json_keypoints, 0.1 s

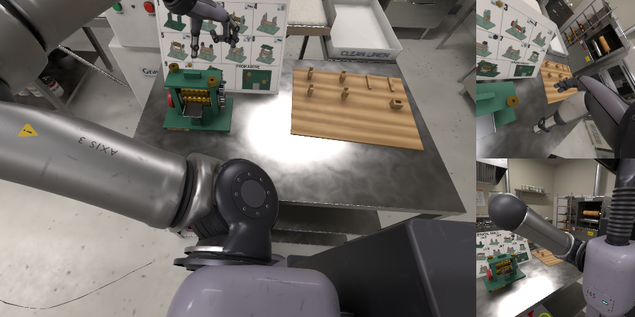R 143 -516 280, 0 0 -100, -84 -54 0, 79, tips 12 -7 104, 20 85 105, 5 85 105, -8 34 55. Base. Head -86 60. Camera 55 -68 571, 4 -50 -87, -100 -7 0
{"arm": {"points": [142.3, -515.7, 400.5, 184.3, -488.6, 280.6, 100.9, -542.6, 280.4], "thumb": [12.3, -6.6, 104.4], "index": [20.2, 85.4, 105.0], "middle": [5.1, 85.3, 105.4], "ring": [-8.2, 33.8, 55.5]}, "base": [0.0, 0.0, 0.000], "head": [-1.498, 1.048]}

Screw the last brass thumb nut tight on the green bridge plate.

{"arm": {"points": [139.4, -510.7, 413.5, 181.2, -483.2, 293.7, 97.8, -537.1, 293.3], "thumb": [12.3, -6.7, 104.6], "index": [20.2, 85.2, 104.8], "middle": [5.1, 85.5, 105.3], "ring": [-8.2, 33.8, 55.6]}, "base": [0.0, -0.1, 0.000]}
